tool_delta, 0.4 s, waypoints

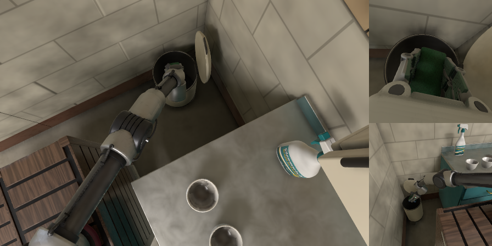R -60 1247 472, -8 75 66, 99 -4 16, 54. Camera 1664, -1 99 16, 100 1 0

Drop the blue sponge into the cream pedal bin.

R495493517496502499499
